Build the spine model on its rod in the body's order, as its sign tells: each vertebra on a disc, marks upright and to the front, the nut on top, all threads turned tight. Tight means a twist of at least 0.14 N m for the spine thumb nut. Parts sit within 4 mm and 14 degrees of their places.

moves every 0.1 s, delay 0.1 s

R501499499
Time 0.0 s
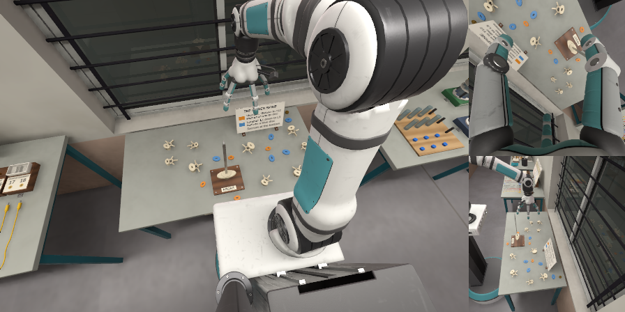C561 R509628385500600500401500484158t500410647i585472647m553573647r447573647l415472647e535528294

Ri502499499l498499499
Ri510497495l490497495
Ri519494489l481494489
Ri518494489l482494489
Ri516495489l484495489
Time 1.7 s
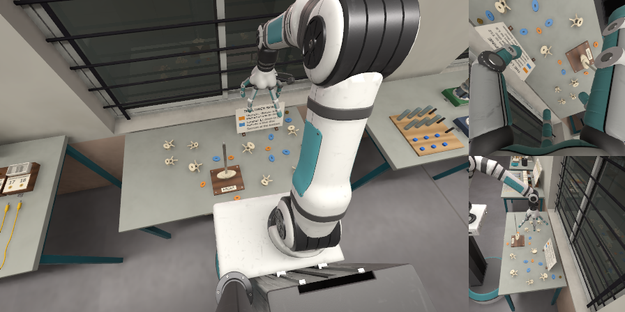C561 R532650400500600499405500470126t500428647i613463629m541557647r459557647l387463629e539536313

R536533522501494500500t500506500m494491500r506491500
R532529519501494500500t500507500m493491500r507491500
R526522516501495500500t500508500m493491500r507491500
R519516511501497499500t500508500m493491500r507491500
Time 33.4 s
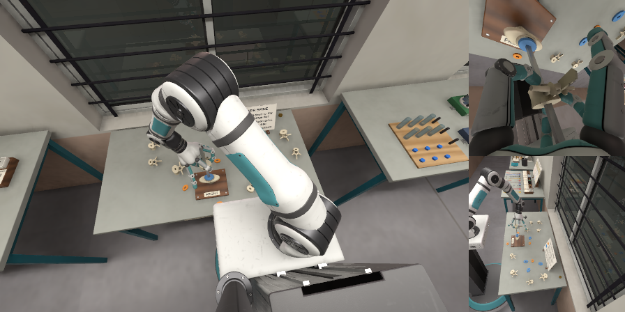C561 R471693341556582489581443484043t500472631i594469643m517522634r481525635l402468641e485559312

R498547500
R498541501
R498531501
R498521500i500500499
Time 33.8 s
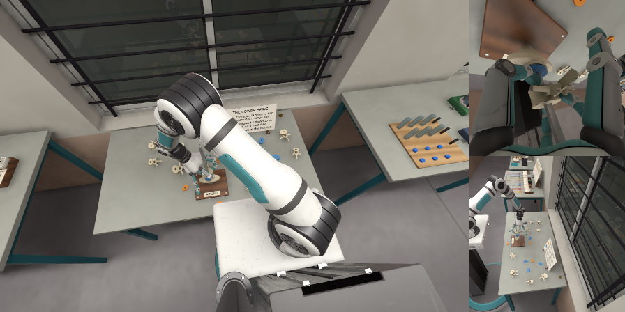C561 R472711341556582489581443485043t500472631i594470643m517523634r481525635l402468641e479572316

R498510500
hold
Rt500500501
hold
R498501501m496496498r505494497l497499498
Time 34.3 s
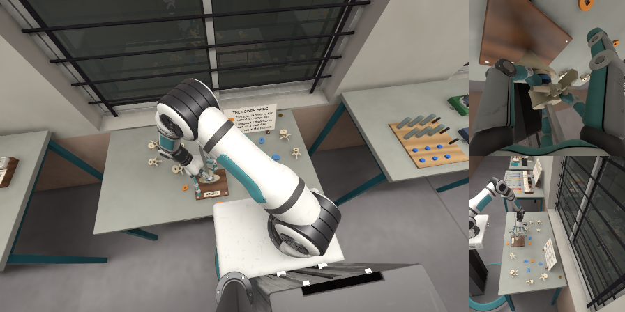C561 R471714341555583489581444484042t500473630i593470643m517523634r481525635l402468641e478574317

Rm499499499r502498499l499500499
R498500501t500499500m500500499r500500501l500500501
R497500500m500500499
Rt500498500r500499501
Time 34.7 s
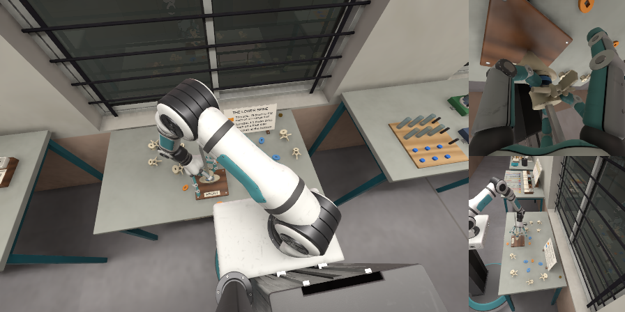C561 R471714341555583489581444484046t500473630i593470642m518525634r480528637l402468641e478574317

R499499500t500498500m500500499r500499501
R497497500t500496502m501501499r499500503
R490492501t500495505i506498497m503504502r498502506l493498495
R481487504t500495505i510497494m504505504r498504506l488496491
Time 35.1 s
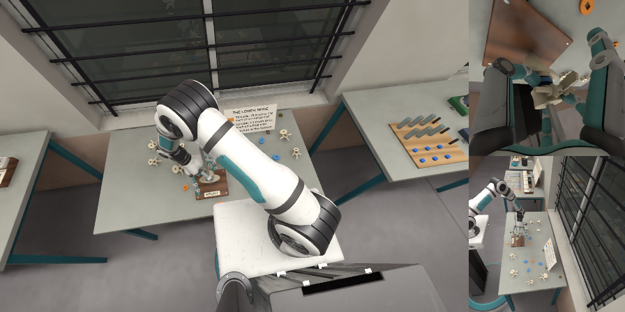C561 R469713341555583489581444484054t500469633i595469642m521527635r477531642l404469643e478574316

R465490508t500496504i512496492r499503504l490497493
R455493515i511496492m501502502l487496489
R477490530500501503500i509497493m499499500r503497498
R509485543501503506500i507498495r502497496l493498494
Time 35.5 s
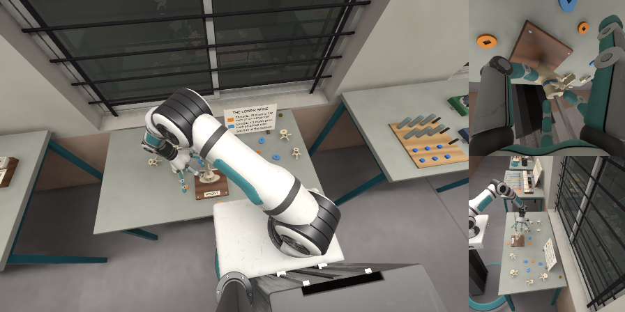C561 R455709349554584489582445484061t500465637i608465633m522531638r475534645l394466635e477579317

R535482547502503507500r502497495l494498495
R546483542502503507500t500499501i502499498m499499499r501498496l494498495
R552487535502502507500i501500499r501498497
R556492530502501508500r501498497
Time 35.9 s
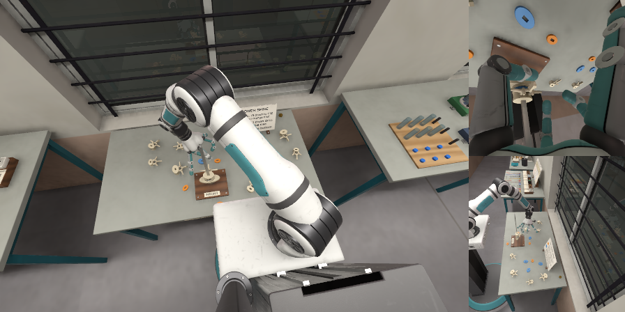C561 R472703367544589489587455479058t500464637i612463630m521529637r478531640l389464631e490569326

R560497522503501509500
R563502515503501510500r501499498l498499498
R564507509503501510500
R564511506503500509500
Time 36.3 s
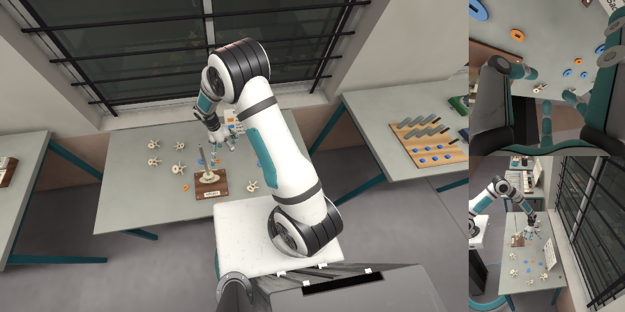C561 R499704375530595491592469476056t500464638i613464629m521529637r479529637l388463630e508560331

R563513505503500509500
R563514504503501509500
R563516503503501508500
R562517503502501508500
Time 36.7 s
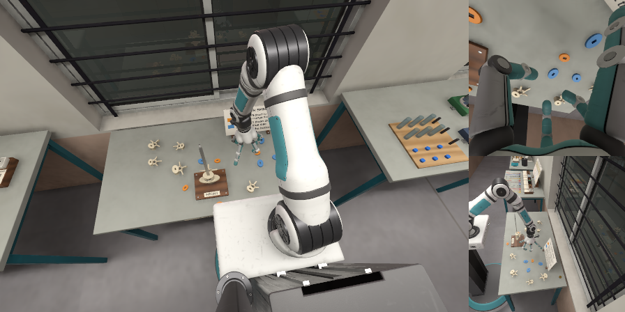C561 R526711378516599495595483474056t500464638i613464629m521529637r479529637l387463629e526558337

R560518503502501510500
R558518503503501510500
R555520502503500508500
R550524502502500505500
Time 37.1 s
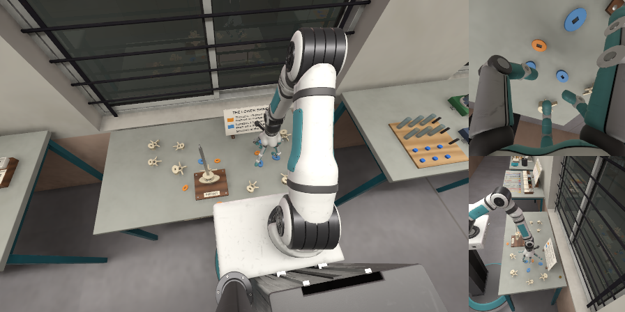C561 R550720379502600498596498472056t500464638i613464629m521529637r479529637l387463629e547563342

R535526501502500502500
R517526500501500501500
R505517499
hold
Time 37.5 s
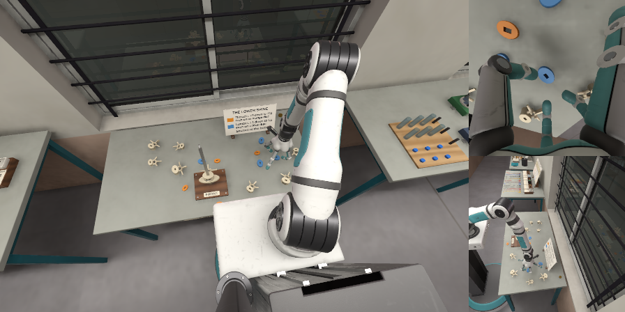C561 R560731380499600499596501472056t500464638i613464629m521529637r479529637l387463629e555572346

hold
R500499499
hold
hold
R499500499
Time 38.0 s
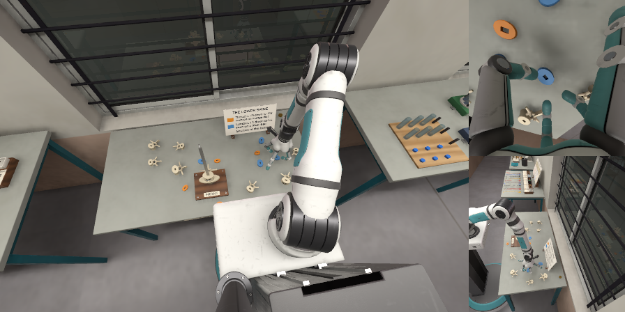C561 R560731380499600499596500472056t500464638i613464629m521529637r479529637l387463629e555572347

hold
hold
hold
R500505499501501500500t500503497m498498497r501498497
R499511499t500505496m499499499r501499499
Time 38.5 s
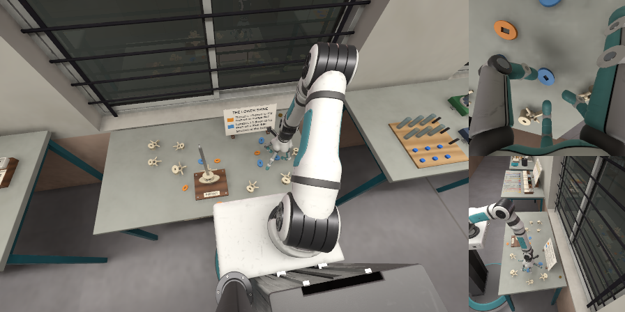C561 R560731380499600500596500472056t500464638i613464629m521529637r479529637l387463629e555573347

R499513499500501500500t500508497i497501503m496494498r504495498l502501502
R500512499500502499500t500501499i500499500m499498497r501498497l500501500
R500512498t500501499i500499500m499498499r501499499
R499510499t500504498i497501502m497496497r503495497l502501502
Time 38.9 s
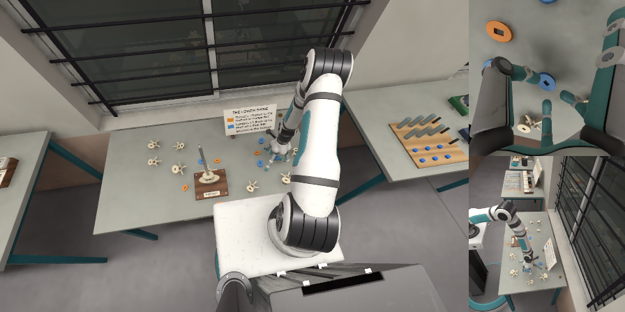C561 R560737380500600500595500470046t500469634i612463630m518525634r482525634l388464630e555578349

R500509499501500500500t500499499i500500499m500501499r500501499l499499499
R500509499i501500499m501501499r499501499
R500509499t500497500
R500508499
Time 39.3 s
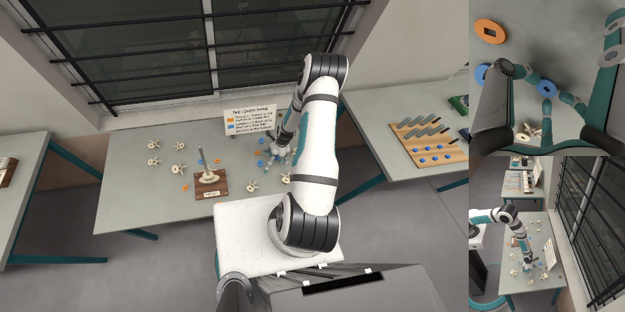C561 R560742379500600500595500469046t500469633i612463629m518525633r482525633l387463629e555582351

hold
hold
Rt500501500m499499500r501499500
Rt500504500m497496500r503496500
Rt500508500m495493500r505493500
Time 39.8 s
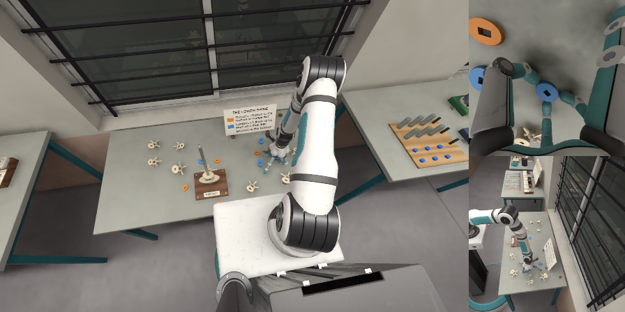C561 R560743380500600501595500469046t500469632i613463629m518525632r482525632l387463629e555582351

Rt500510500m494492500r506492500
Rt500501500m500500499r500501500
Rt500502498i497501502m499499498r501499498l502501502
R500502499t500503497i494502505m499498497l505502505
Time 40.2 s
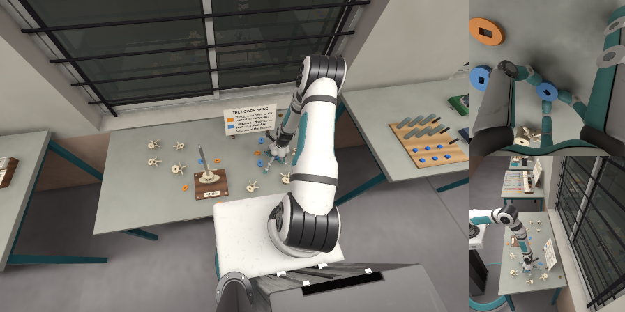C561 R560743380500600501595500469039t500473633i612463629m516522633r484522633l387463629e555582351

Ri494502505l506502506
Ri494502505l506502505
Ri494502505l507502505
hold
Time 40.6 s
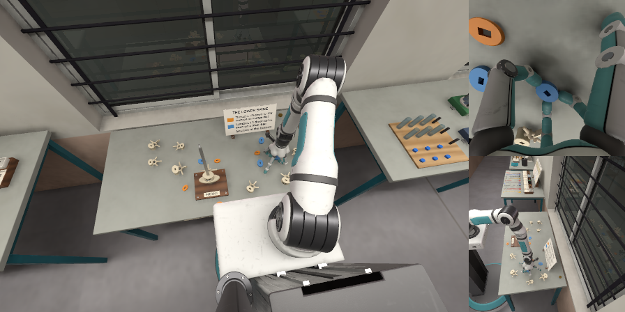C561 R559743380500600500595500470039t500473632i607465634m516522632r484522632l392465633e555582351

R501498500i494502505m498498499l505502504
R501488500
R500476499i494502504
R496461497i495502504
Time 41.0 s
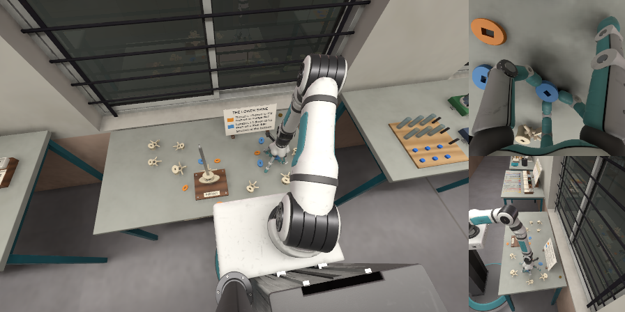C561 R559739380500600500595500469039t500473632i602467638m516522632r484522632l399468639e555578349

R490452495500499500500
R481449491500497500500
R473450487500495500500i502499499r502498499l497499498
R467452485500494500500
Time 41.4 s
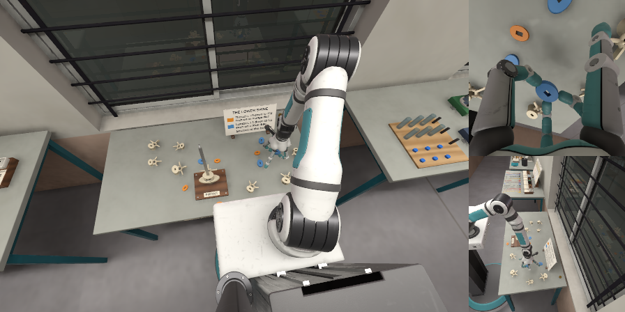C561 R553719377500600501596500473039t500473632i599468641m516522632r484522632l401468641e548558339

R464454484499494501500
R463456483499494501500
R463457482500494501500
R463456483500494501500
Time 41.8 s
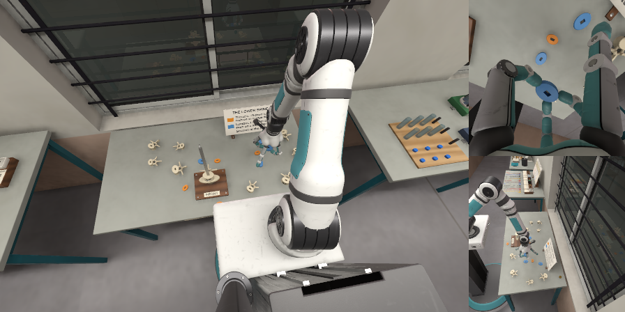C561 R537699370500600501598500482039t500473632i600468640m516522632r484523632l398467639e539542323

R463456483499494501500
R463456483499495501500
R463456484499495502500
R463455484500494502500
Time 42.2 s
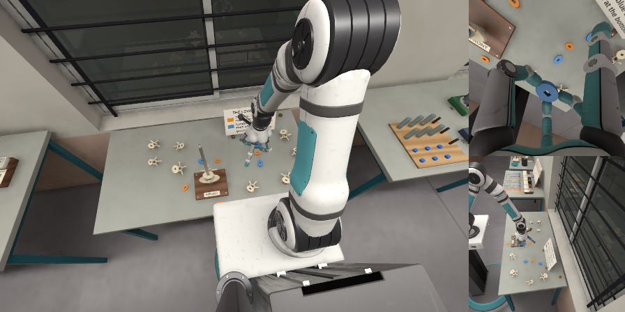C561 R521680363499600501600501490039t500473632i600467640m516522632r484523632l398467638e534531304

R464455484500494502500
R464455483499495502500
R464456483499495502500
R463457483499495501500
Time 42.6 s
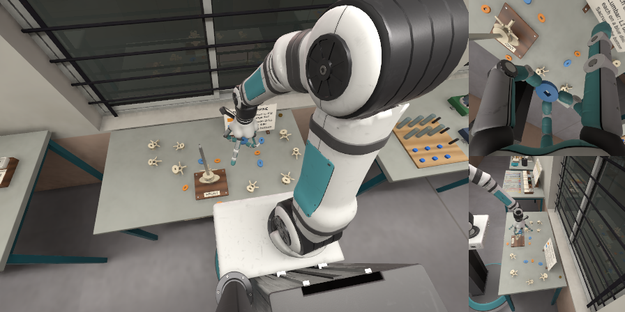C561 R504660355497600501600503499039t500473632i600467640m516522632r484523632l398467638e535526286

R462458482499495501500
R460460480499494500500
R459463478500493500500
R459468478500493499500
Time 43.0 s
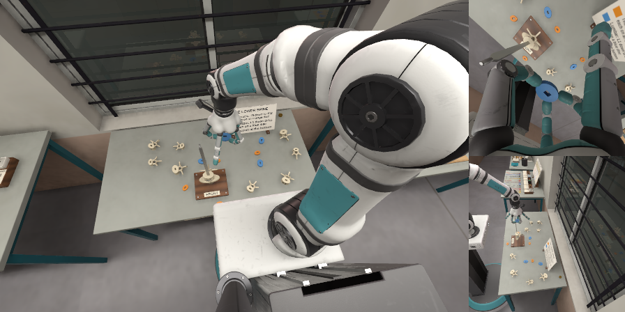C561 R487643347497600501600503508039t500473632i600467640m516522632r484523632l398467638e538524275

R462476478499494498500
R470488483499495499500
R481498488500497500500
R491500494500499500500
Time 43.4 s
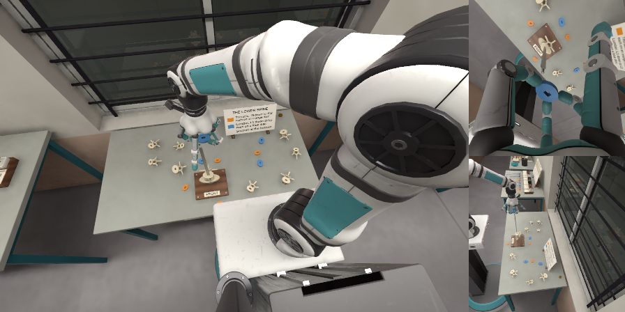C561 R472635338500600501599500516039t500473632i600467640m516522632r484523632l398467638e537524275

hold
R501500500
hold
hold
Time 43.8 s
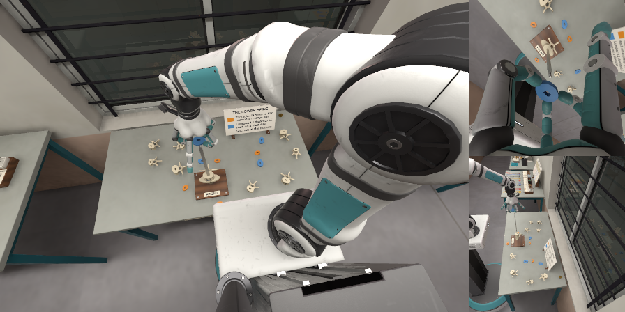C561 R471635337500600501599500516039t500473632i600467640m516522632r484523632l398467638e536524275

hold
R502499500
hold
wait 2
R499508503500502500500
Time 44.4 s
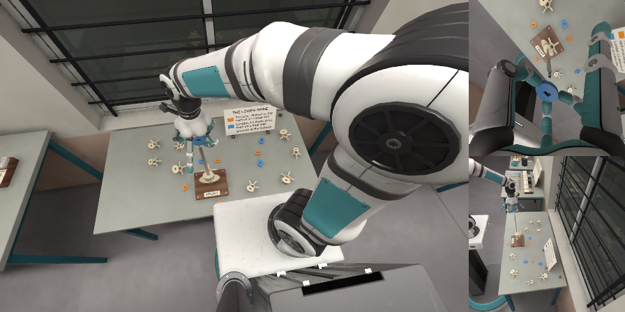C561 R471635337500600501599500516039t500473632i600467640m516522632r484523632l398467638e536524275

R498515506499504500500
R498516505499504500500
R499514503
R501511500
